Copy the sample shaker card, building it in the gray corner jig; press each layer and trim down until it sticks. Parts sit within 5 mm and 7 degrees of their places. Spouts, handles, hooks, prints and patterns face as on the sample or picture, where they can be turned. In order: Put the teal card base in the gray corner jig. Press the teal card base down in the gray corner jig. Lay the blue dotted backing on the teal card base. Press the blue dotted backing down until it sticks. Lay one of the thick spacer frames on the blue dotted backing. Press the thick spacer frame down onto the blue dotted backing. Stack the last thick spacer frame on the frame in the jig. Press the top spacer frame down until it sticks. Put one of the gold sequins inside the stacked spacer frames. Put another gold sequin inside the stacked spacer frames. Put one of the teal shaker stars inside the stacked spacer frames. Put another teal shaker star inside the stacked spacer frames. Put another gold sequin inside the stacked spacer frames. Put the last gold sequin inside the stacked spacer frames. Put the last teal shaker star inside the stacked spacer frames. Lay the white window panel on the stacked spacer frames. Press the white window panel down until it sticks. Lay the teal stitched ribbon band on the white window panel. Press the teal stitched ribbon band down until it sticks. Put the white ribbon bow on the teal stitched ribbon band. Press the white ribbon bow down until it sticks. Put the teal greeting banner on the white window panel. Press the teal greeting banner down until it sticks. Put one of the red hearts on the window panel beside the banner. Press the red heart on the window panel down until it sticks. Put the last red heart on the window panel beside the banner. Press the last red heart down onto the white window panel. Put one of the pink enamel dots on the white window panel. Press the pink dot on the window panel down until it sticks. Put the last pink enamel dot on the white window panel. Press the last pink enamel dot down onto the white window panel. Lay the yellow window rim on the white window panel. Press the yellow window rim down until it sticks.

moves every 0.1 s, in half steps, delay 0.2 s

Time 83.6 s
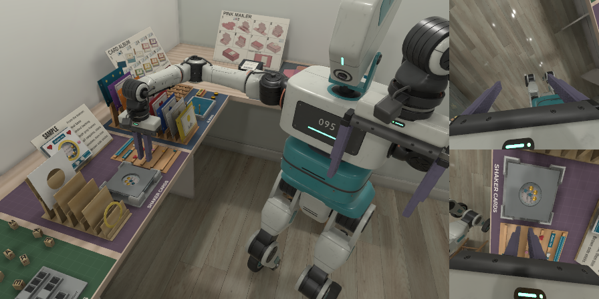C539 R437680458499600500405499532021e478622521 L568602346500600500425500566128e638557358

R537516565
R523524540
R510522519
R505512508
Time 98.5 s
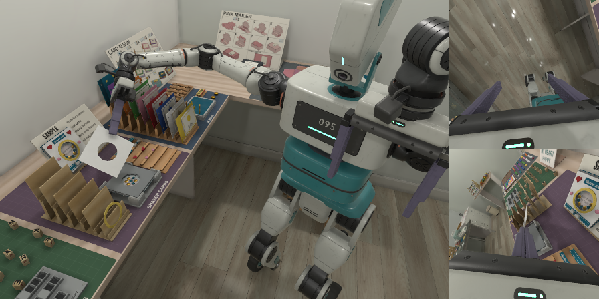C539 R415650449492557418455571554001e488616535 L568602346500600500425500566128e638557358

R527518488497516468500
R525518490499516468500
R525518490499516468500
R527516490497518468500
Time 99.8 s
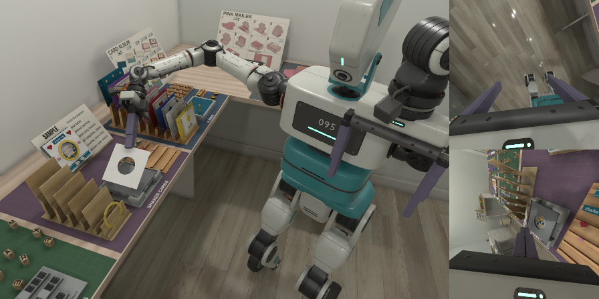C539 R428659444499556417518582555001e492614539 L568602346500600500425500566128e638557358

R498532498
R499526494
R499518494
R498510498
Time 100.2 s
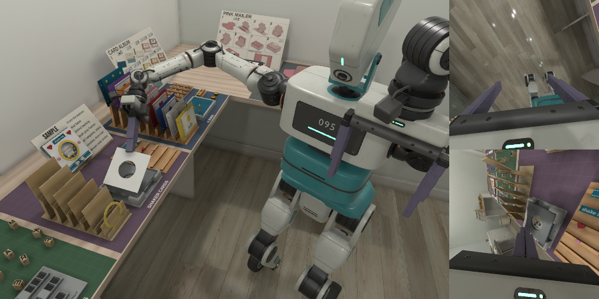C539 R428664444500556417518582555001e492614538 L568602346500600500425500566128e638557358

R498504500
hold
hold
R500500500500500500519
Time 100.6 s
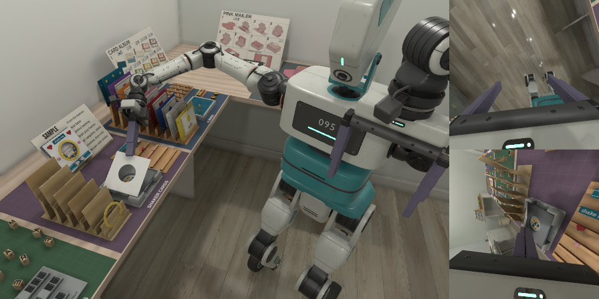C539 R428666443500556417518582555001e491615537 L568602346500600500425500566128e638557358

hold
hold
hold
hold
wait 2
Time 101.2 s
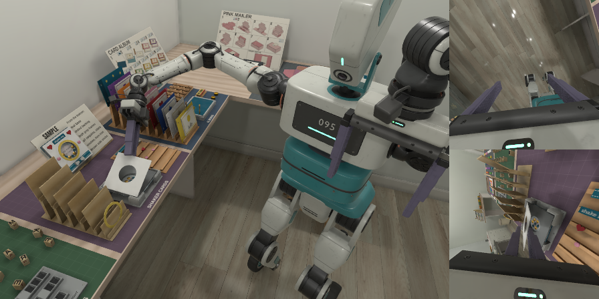C539 R428666443500556417518582555020e491615537 L568602346500600500425500566128e638557358

R502510504504500498500
R503520508508500497500
R503528510510500497500
R503532512512500497500
R503532510512500495500
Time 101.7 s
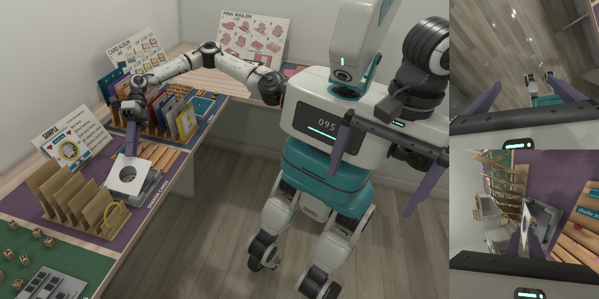C539 R428669444500558419519580557020e491615537 L568602346500600500425500566128e638557358

R503532508512500495500
R503528506510500497500
R502524504508500497500
R501518506506500499500
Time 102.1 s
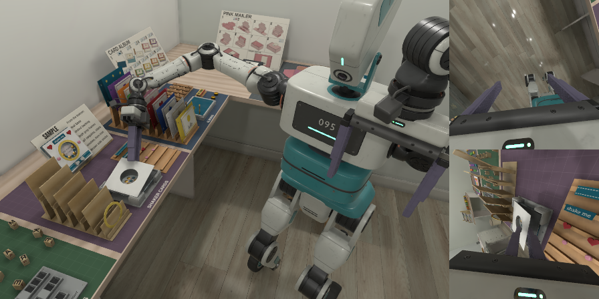C539 R429676446502565424521574564020e489616536 L568602346500600500425500566128e638557358

R503512508
R505508510
R505506510
R503502510
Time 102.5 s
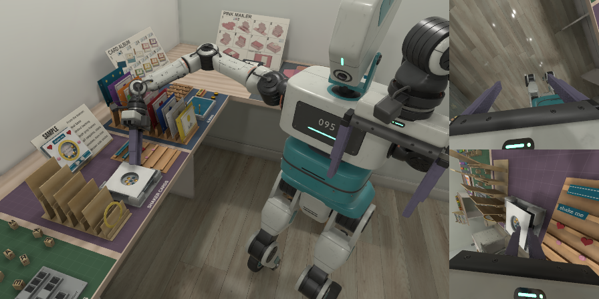C539 R429680447503568427522571567020e489616536 L567602346500600500425500566128e638557358

R503494506
R512488499508500497500
R519486490517500493500
R505492466519500494500
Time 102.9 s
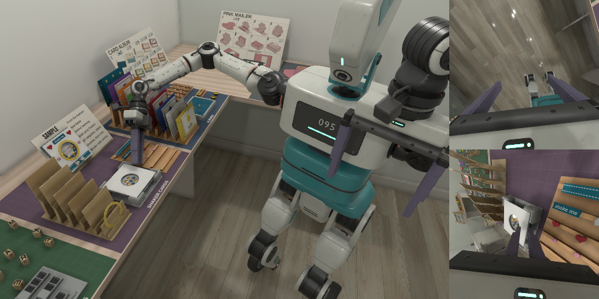C539 R430680449503568427522571567020e490615537 L568602346500600500425500566128e638557358

R488498449514500495500
R486502459508500497500
R494502481
R498500496
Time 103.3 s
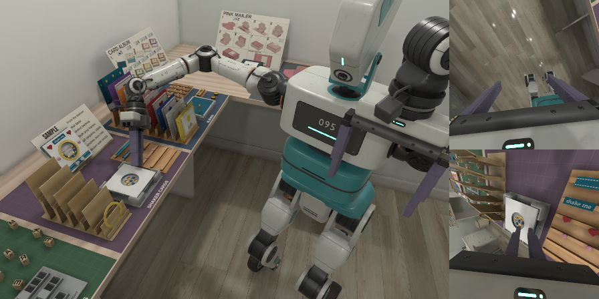C539 R431678443506577436525561575020e486618532 L568602346500600500425500566128e638557358

hold
R500502500
hold
hold
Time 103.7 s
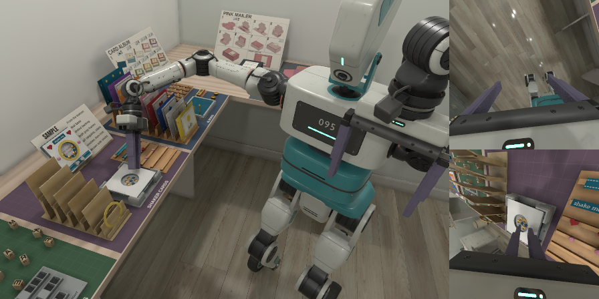C539 R430678440506577437525560576020e484620530 L568602346500600500425500566128e638557358

R500504500
R500508500
R500512500
R500514500
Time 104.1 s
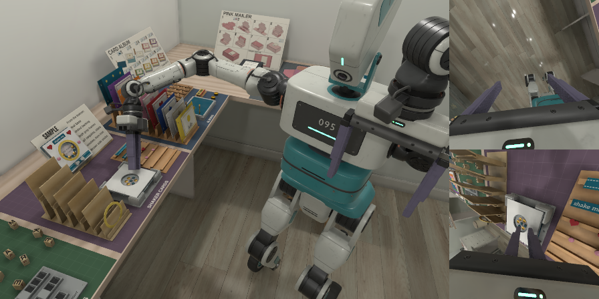C539 R430679440506577437525560576020e484620530 L568602346500600500425500566128e638557358

R500514500
hold
hold
R500498500
R500488502502498500505
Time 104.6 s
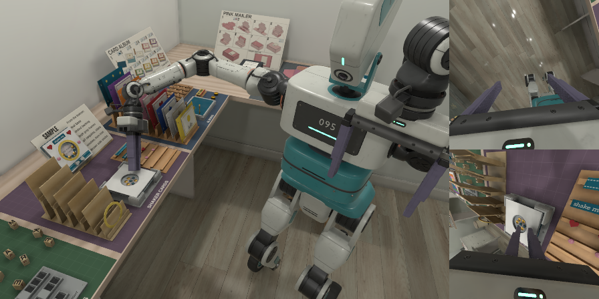C539 R430680440506577436525561575019e484620530 L568602346500600500425500566128e638557358

R495488510504490504500
R490494521507482509500
R485500531509474511500
R483502535511468511500
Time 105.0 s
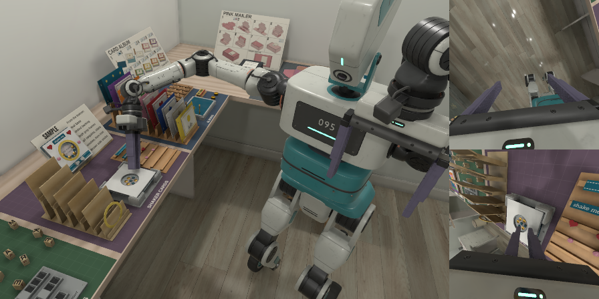C539 R430678441507578438522560577020e484621530 L568602346500600500425500566128e638557358

R483502537511468513500
R483500537511468513500
R483500539513468513500
R483500539513468513500
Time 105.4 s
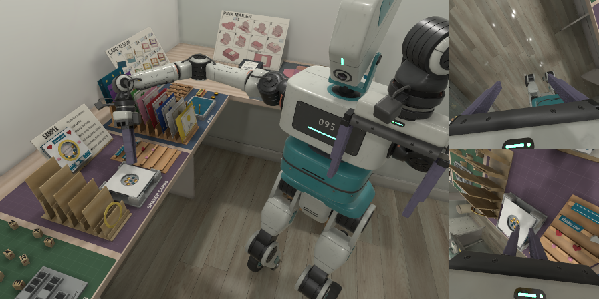C539 R426679449513583446499554584024e481623526 L567602346500600500425500566128e638557358

R483500537513468513500
R483500537513466513500
R481500536513466513500
R481500536511468513500e488492481
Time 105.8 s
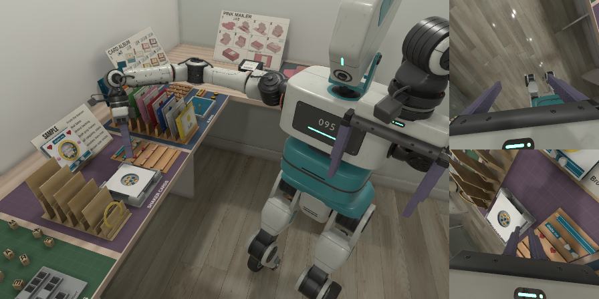C539 R422678457516589458473545585024e478626520 L568602346500600500425500566128e638557358

R483502539511468513500e493492487
R483500539513468513500
R483500537513468513500
R483500537513468513500
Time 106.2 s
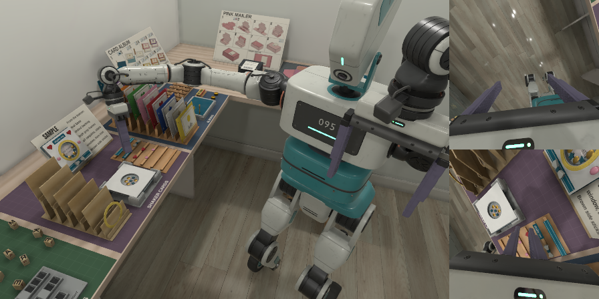C539 R418678465516594470448534578024e475625516 L568602346500600500425500566128e638557358

R483502539511468513500
R483502539511468513500
R483504537513468513500
R485508533513468513500
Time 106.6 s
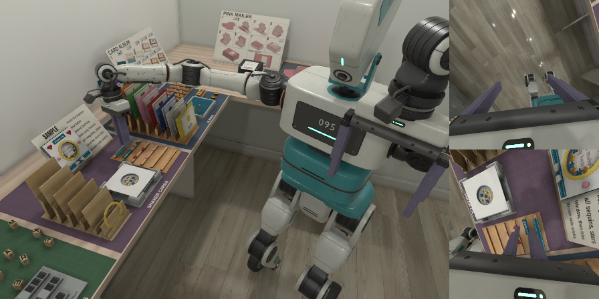C539 R415679474513598482427522565024e474625514 L568602346500600500425500566128e638557358

R486516527511468513500
R488522523511468513500
R493524515511472511500
R495522510507480509500
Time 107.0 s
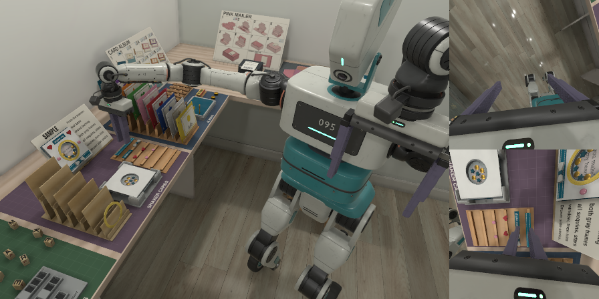C539 R411680481506600493412508547024e475624516 L568602346500600500425500566128e638557358

R497514506504490504500
R500506504502496502500
hold
hold
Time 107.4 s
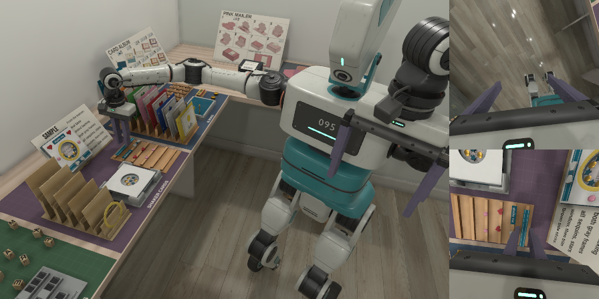C539 R410685484500600500405500532024e476625518 L568602346500600500425500566128e638557358

R500514500
R500526500500500500488
R500520500
hold
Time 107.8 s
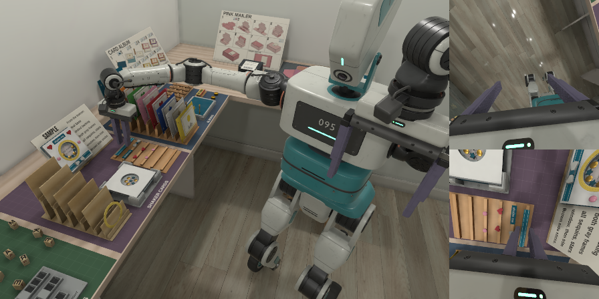C539 R410686484500600500405500532024e476625518 L568602346500600500425500566128e638557358

hold
hold
R500500500
R500496500
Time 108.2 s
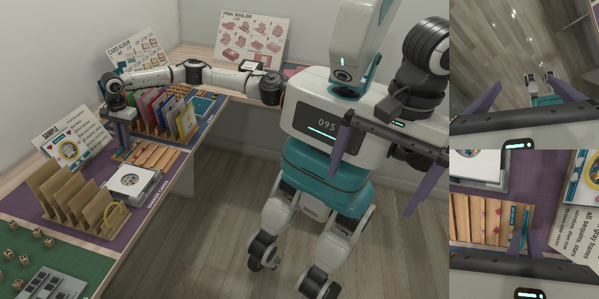C539 R410689484500600500405500532015e476625518 L568602346500600500425500566128e638557358

R500478500
R502456496
R510440481
R521434462
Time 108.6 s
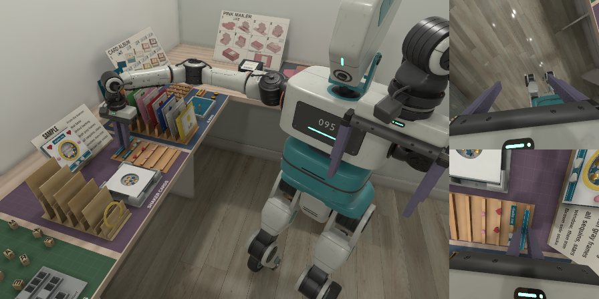C539 R410687484500600500405500532015e476625518 L567602346500600500425500566128e638557358

R533458439
R545486420500500498500
R550500410
R550502408
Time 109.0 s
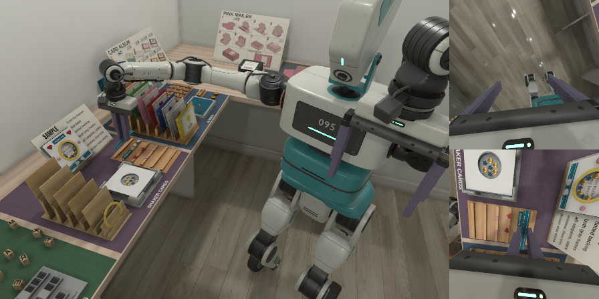C539 R414675476499600500405499532015e475624517 L568602346500600500425500566128e638557358

R550502410
R550500410
R550500410
R550502410
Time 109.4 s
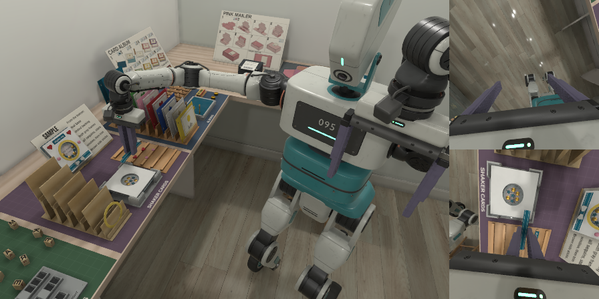C539 R425675456500600501405500532015e473626511 L568602346500600500425500566128e638557358

R548510414e488506453
R543520421
R528532450
R512538481
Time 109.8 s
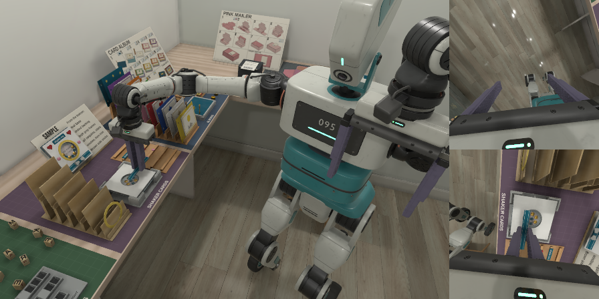C539 R436676436500600501405500532015e470628500 L568602346500600500425500566128e638557358

R502526496
hold
hold
hold
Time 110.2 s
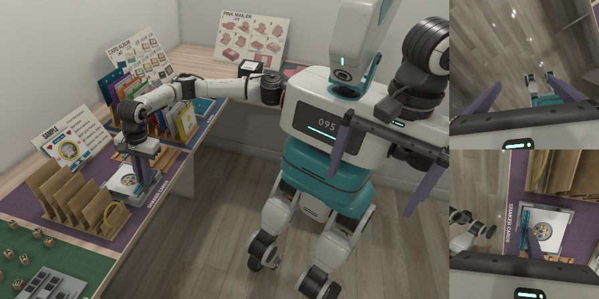C539 R440682429500600500405500532015e469630496 L567602346500600500425500566128e638557358

R500506502
R500510500500500500510
R500506500500500500507
hold
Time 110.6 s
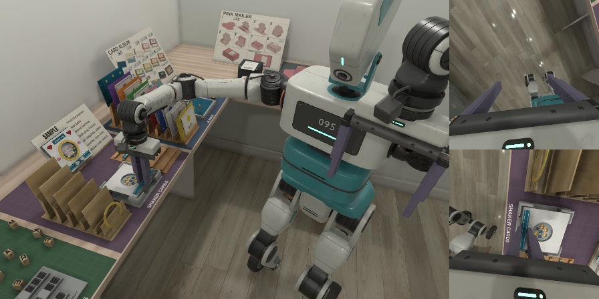C539 R440683429500600500405500532015e469630497 L568602346500600500425500566128e638557358

hold
hold
R500496500
R502492500
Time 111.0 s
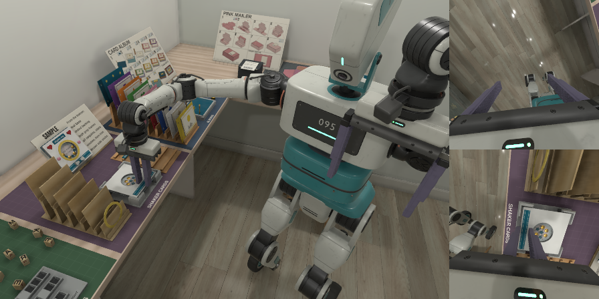C539 R440683429500600500405500532022e469630497 L568602346500600500425500566128e638557358

R514492495
R525498492
R519504494
R506508497
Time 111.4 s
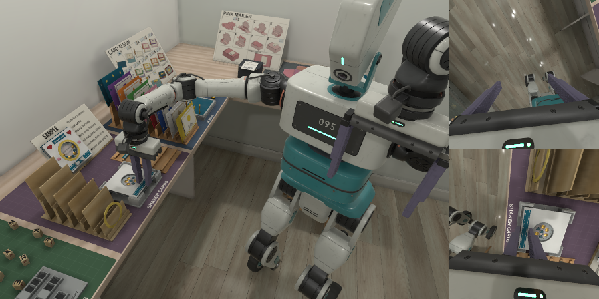C539 R441682429500600500405500532022e469630497 L568602346500600500425500566128e638557358

R500512500
R500512500
hold
hold
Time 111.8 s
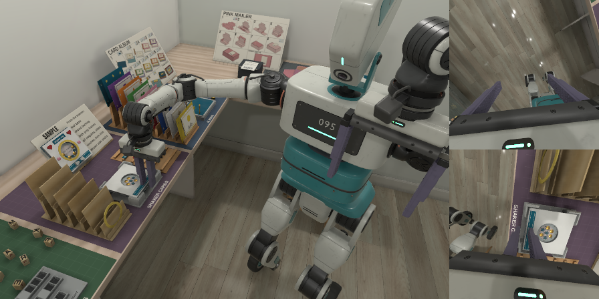C539 R443683428500600500405500532022e469631497 L568602346500600500425500566128e638557358

R500498500
R500486504500500498497
R492476517
R485474539
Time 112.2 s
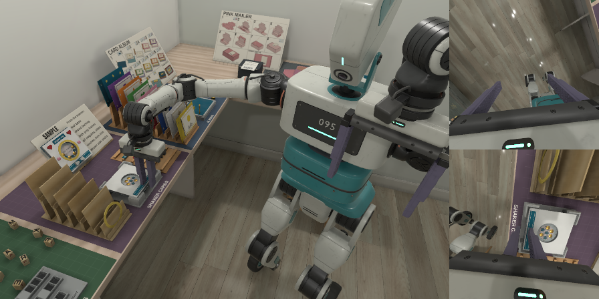C539 R444683428500600500405500532022e469631497 L568602346500600500425500566128e638557358

R474484564
R467496585
R464500595
R463500597
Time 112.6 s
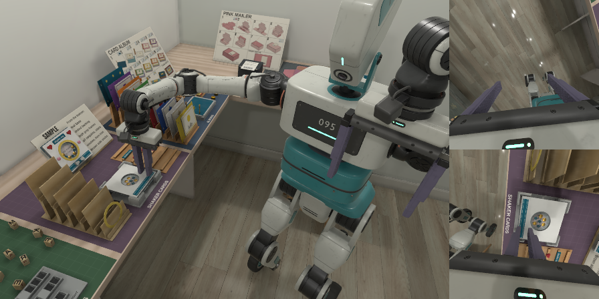C539 R439678439500600500405500532019e471628503 L568602346500600500425500566128e638557358

R464500595
R462500595
R462500597
R463502597
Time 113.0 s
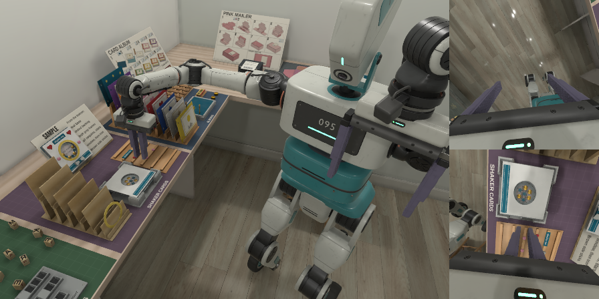C539 R431679460500600500405500532019e476625517 L568602346500600500425500566128e638557358

R464506593
R466514587
R477524562
R487530533
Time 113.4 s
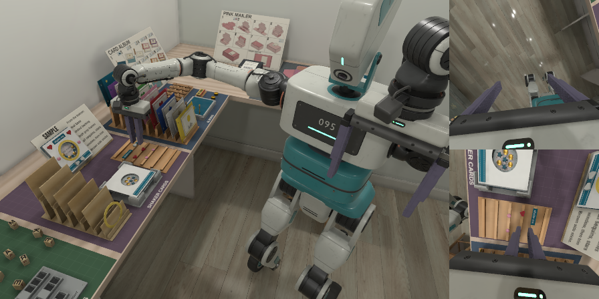C539 R423680481501600500405501532019e481621526 L568602346500600500425500566128e638557358

R493522513
R497510506
hold
hold
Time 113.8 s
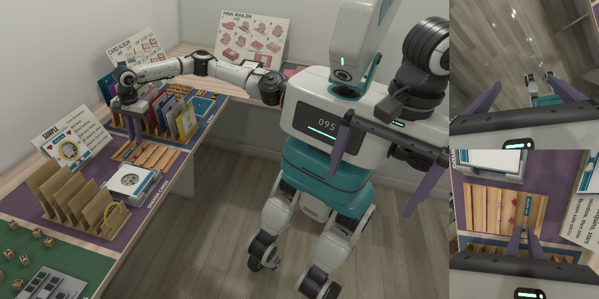C539 R420685488500600500405501532019e483620529 L568602346500600500425500566128e638557358

hold
R500514498
R500526500500500500489
R500520500
hold
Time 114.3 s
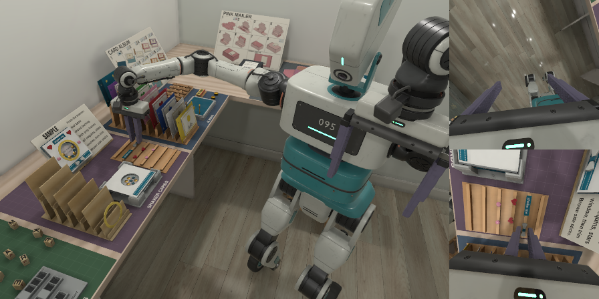C539 R420686488500600500405500532019e483620529 L568602346500600500425500566128e638557358

hold
hold
hold
R500496500500500500497
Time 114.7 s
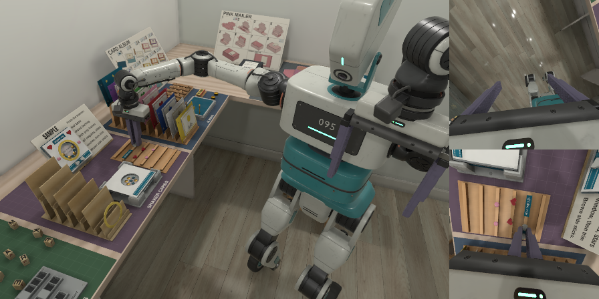C539 R420688488500600500405500532011e483621529 L568602346500600500425500566128e638557358

R500476496
R503458488
R514456459
R524464430
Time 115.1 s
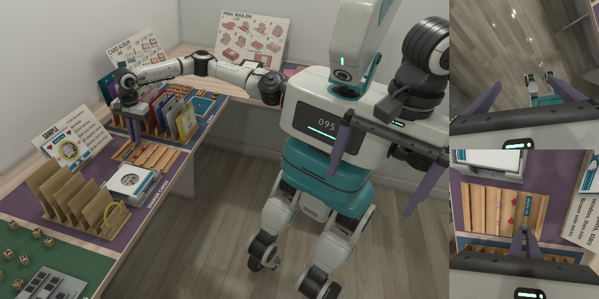C539 R421685487500600500405500532011e483621529 L567602346500600500425500566128e638557358

R530480410
R533494402
R533500400
R533500398e472514447
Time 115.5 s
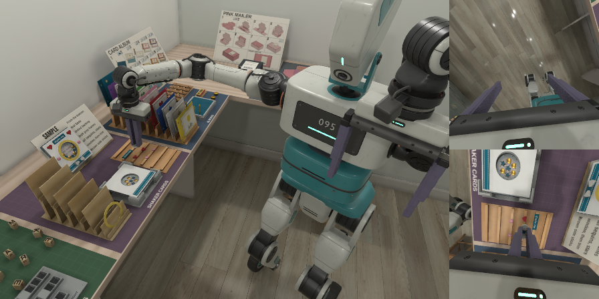C539 R426678471500600500405500532011e480623524 L568602346500600500425500566128e638557358

R533500398e473512441
R533500398e475514438
R535502401
R532504406
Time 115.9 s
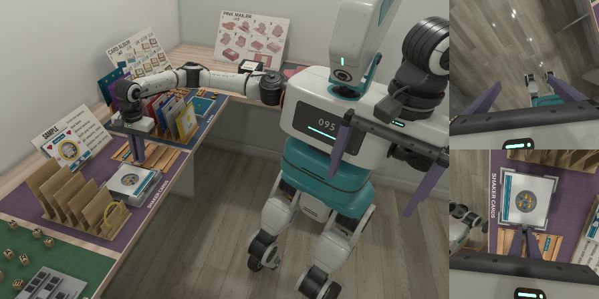C539 R433678449500600500405500532011e474626512 L568602346500600500425500566128e638557358

R524512428
R514518453
R506514476
hold
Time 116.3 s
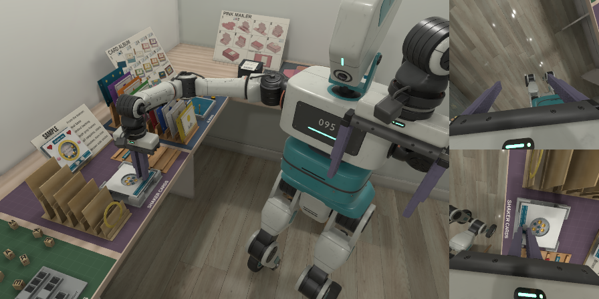C539 R439680431500600501405500532011e469629498 L568602346500600500425500566128e638557358

hold
hold
R500506500
R500510500500500500507
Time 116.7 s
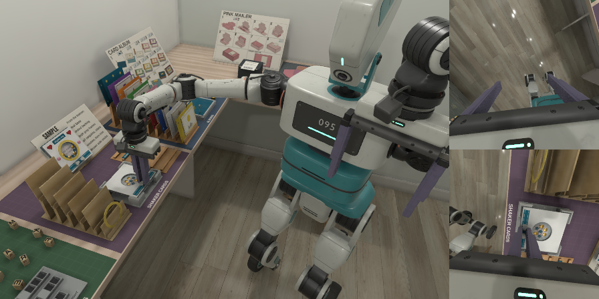C539 R440681429500600500405500532011e469630496 L568602346500600500425500566128e638557358

R500508502
hold
hold
R500498500
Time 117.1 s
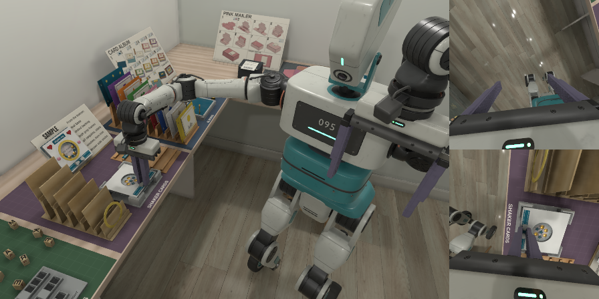C539 R440683429500600500405500532018e469631496 L568602346500600500425500566128e638557358

R500488500
R502480498
R514486495
R523498492
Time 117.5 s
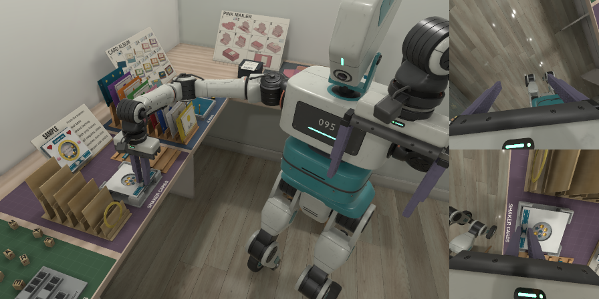C539 R440681429500600500405500532018e469630496 L568602346500600500425500566128e638557358

R516506495
R504508498
R500510500
R500512500
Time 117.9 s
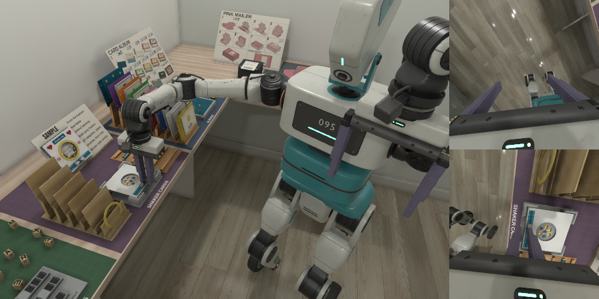C539 R443681428500600500405500532018e469630496 L568602346500600500425500566128e638557358

hold
hold
hold
R500498500
R498486504500500498505
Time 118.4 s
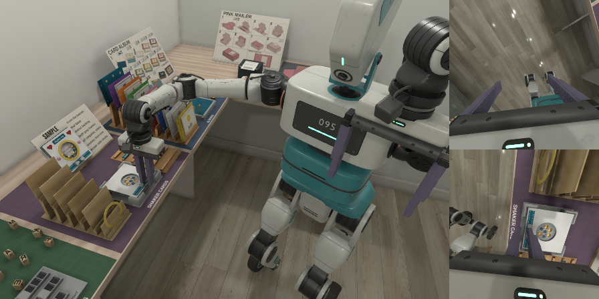C539 R443681428500600500405500532018e469630497 L568602346500600500425500566128e638557358

R488484517
R477488538
R463494561
R451498576
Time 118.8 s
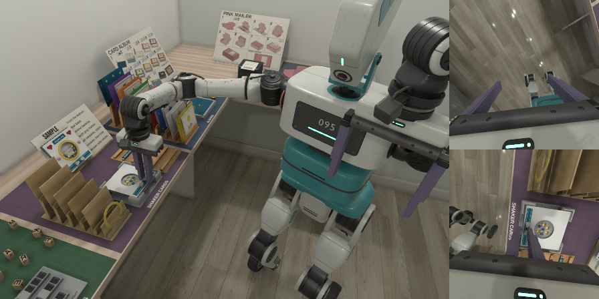C539 R441679431500600500405500532023e469630497 L568602346500600500425500566128e638557358

R447500584
R444500586
R444500586
R445502584
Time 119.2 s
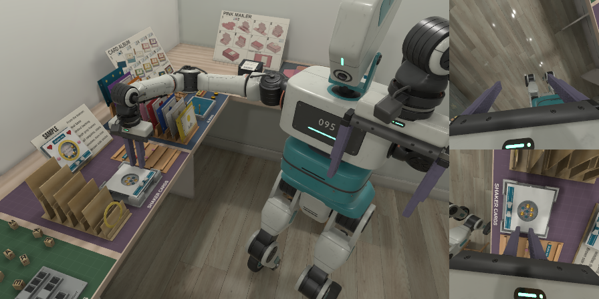C539 R431678448501600500405501532023e472628507 L568602346500600500425500566128e638557358

R447508582
R451516576
R467526553
R483532529
